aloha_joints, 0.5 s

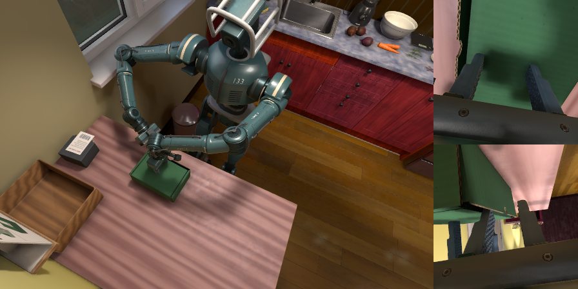R joints 72 63 -95 107 126 -38 -75, 426 -136 87, 8 79 -61, -100 4 -8, 30. L joints 92 -5 -107 62 100 -75 -20, 496 -79 91, 0 -2 -100, 100 8 0, 53. Torso joints 445. Base. Camera 798 298 1047, -49 -20 -85, -52 85 9
[1.610, -0.091, -1.860, 1.081, 1.750, -1.316, -0.344, 0.49, 1.252, 1.095, -1.657, 1.868, 2.204, -0.665, -1.308, 0.27, 0.445, 0.000, 0.000, 0.000]

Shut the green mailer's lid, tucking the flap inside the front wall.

[1.594, -0.093, -1.895, 1.094, 1.711, -1.290, -0.318, 0.47, 1.253, 1.147, -1.618, 1.874, 2.242, -0.699, -1.352, 0.27, 0.445, 0.000, 0.000, 0.000]
